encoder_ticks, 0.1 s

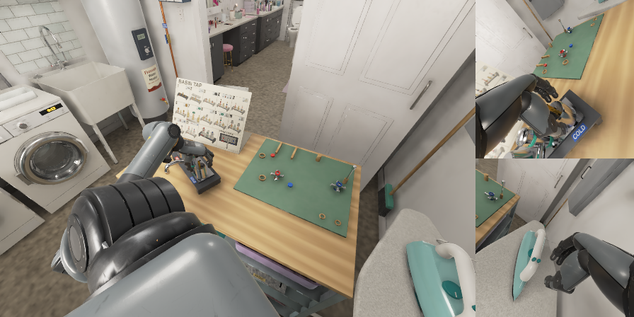R joints 12 46 -12 130 37 -86 30, 527 -238 1109, 0 0 -100, 98 18 0, 34, tips 17 21 123, 26 72 125, 6 72 125, -15 72 121. L joints -33 29 46 115 72 -77 -44, 282 575 981, 3 1 -100, -97 23 -3, 57, tips 17 -10 124, 27 -83 125, 6 -84 124, -13 -40 67. Torso joints 789. Base. Head 54 45. Camera 98 66 1546, 42 57 -71, 81 -59 0
2185,2573,1909,3530,2465,1064,2387,34,17,21,123,26,72,125,6,72,125,-15,72,121,1678,2377,2575,3352,2862,1168,1547,57,17,-10,124,27,-83,125,6,-84,124,-13,-40,67,789,0,0,2048,2660,2561

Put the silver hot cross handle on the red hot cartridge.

2185,2573,1909,3530,2465,1064,2387,35,17,21,124,26,73,125,6,72,124,-15,72,121,1672,2397,2606,3382,2885,1137,1581,57,17,-10,124,27,-83,125,6,-84,124,-13,-40,67,789,0,0,2048,2661,2561
